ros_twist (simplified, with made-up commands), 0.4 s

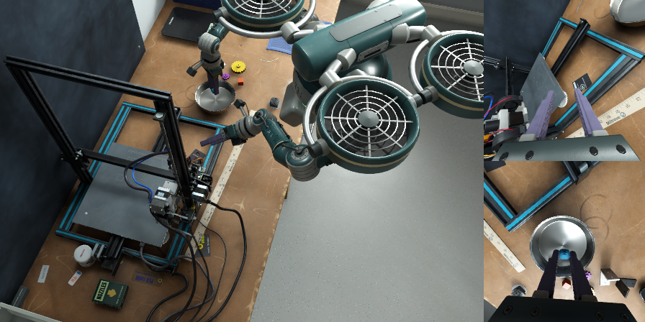R 271 -347 73, 0 0 -100, 8 -100 0, 21. L 402 -114 126, 66 -43 -62, -73 -16 -67, 40. Camera 694 712 1472, -22 -46 -86, -88 47 -2

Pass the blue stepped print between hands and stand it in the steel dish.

right_twist: {linear: {x: -0.001, y: 0.000, z: -0.012}, angular: {x: 0.00, y: 0.00, z: 0.00}}
right_gripper: {position: 0.017}
left_twist: {linear: {x: 0.000, y: 0.000, z: 0.000}, angular: {x: 0.00, y: 0.00, z: 0.00}}
left_gripper: {position: 0.040}
